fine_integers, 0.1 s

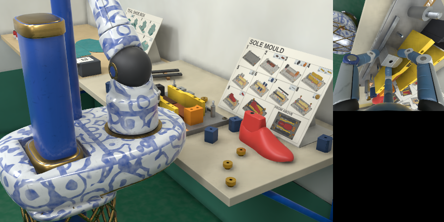R 295 349 884, 31 1 -95, 95 2 31, 47, tips 0 -31 146, 27 16 147, -27 16 147. Base. Camera -401 -962 1487, 47 79 -40, 86 -51 -1
29451,34915,88398,20371,20710,3268,4657,0,-3105,14646,2725,1561,14664,-2726,1557,14667,0,0,0

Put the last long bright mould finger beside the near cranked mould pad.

29447,35743,90470,20244,20946,3203,4649,0,-3121,14606,2727,1523,14688,-2714,1516,14690,0,-18,1
